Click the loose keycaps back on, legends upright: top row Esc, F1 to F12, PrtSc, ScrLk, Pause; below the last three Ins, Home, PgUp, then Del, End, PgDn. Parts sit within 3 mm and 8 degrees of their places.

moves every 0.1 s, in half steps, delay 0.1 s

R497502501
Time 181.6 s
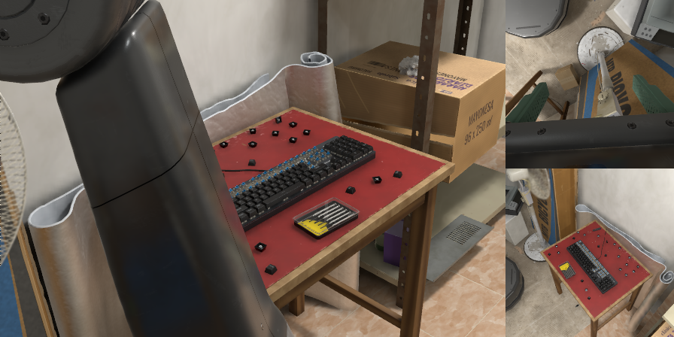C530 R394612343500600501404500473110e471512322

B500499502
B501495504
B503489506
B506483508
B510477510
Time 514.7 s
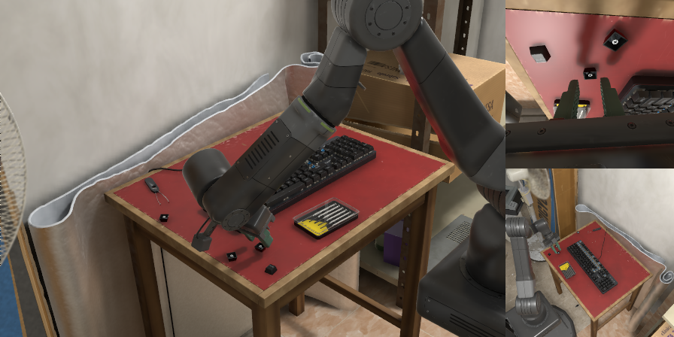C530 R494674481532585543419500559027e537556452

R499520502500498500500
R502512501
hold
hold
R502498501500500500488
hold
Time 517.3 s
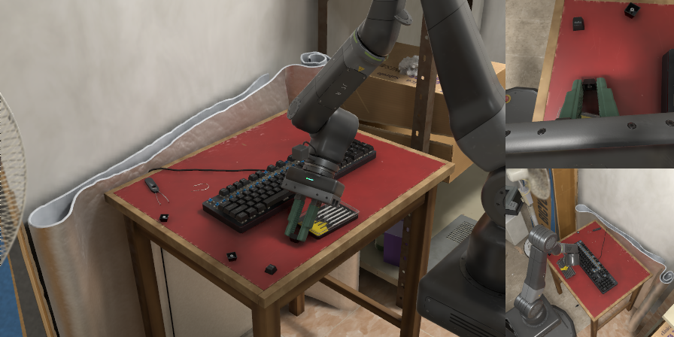C530 R510676486462577448419500558018e559544491

hold
R503500499500500500509
hold
hold
hold
R501496498506500494500
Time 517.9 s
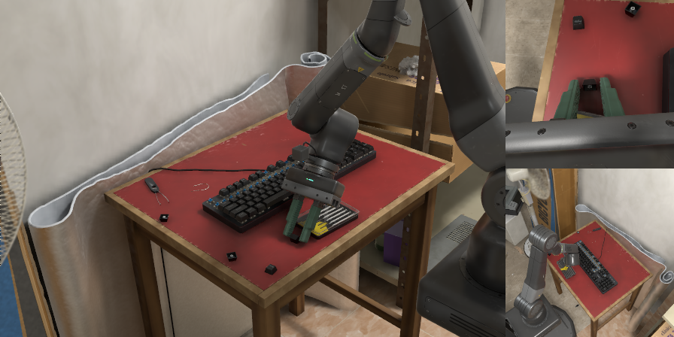C530 R511676486462577448419500558027e559544492

R501494498519500486500
R502492497533500476500
R504492498545502465500
R501494498553502461500
R498496499558502459500
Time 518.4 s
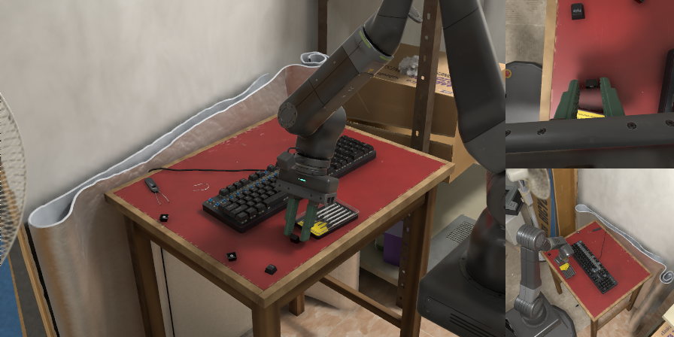C530 R511675486484596476419502559027e562539475

R498498499559502458500
R500498500559502458500
R499500502559502458500
R501502503559504458500
R502506501553504461500
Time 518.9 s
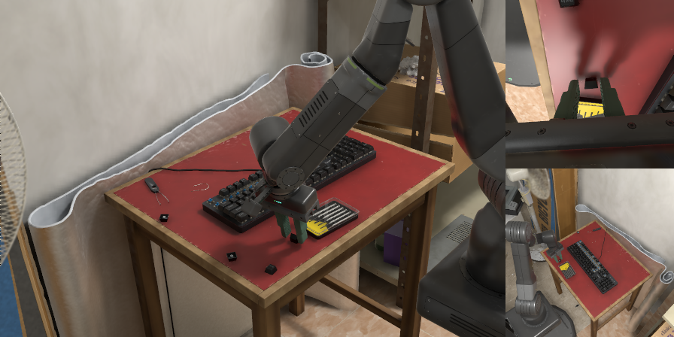C530 R510675486523593529421500561027e550546459

R502508501539502471500
R502506501521500483500
R503502502509500494500
hold
hold
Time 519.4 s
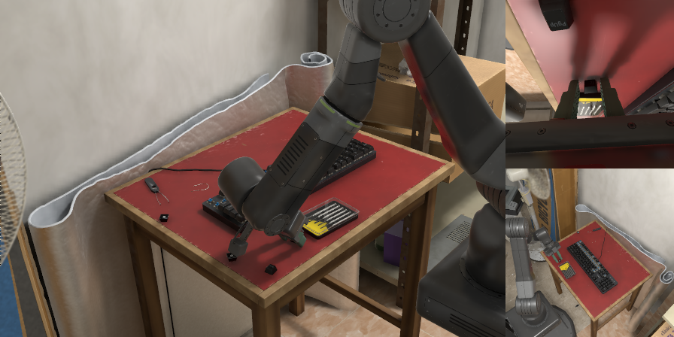C530 R510676486536581546421499562027e540552453

hold
R500500500500500500489
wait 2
R503498499
R503496499496500502500
R502492501488500507500
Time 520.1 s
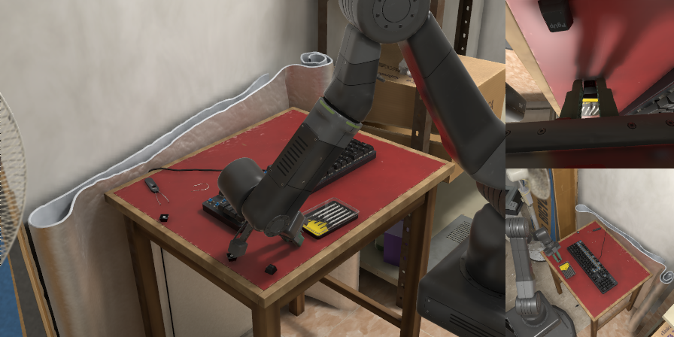C530 R510676486536581546421500562018e541552453

R502488501476502518500
R502488501462500532500
R502490501451500542500
R503494499445500543500
R502496501445500543500
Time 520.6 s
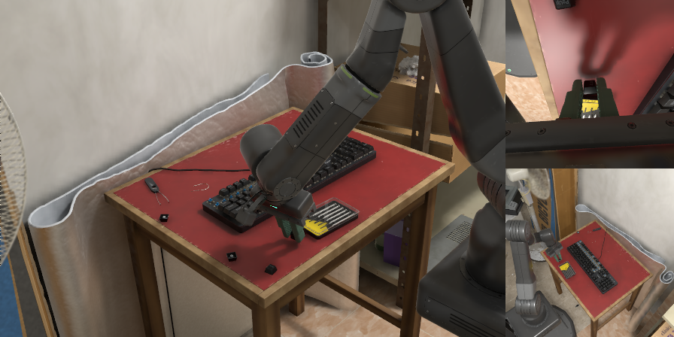C530 R510674486513598517422500562018e557541464

R502498501444500544500
R502498501444500544500
R502500501445500543500
R500502500447500544500
R498504499448500542500
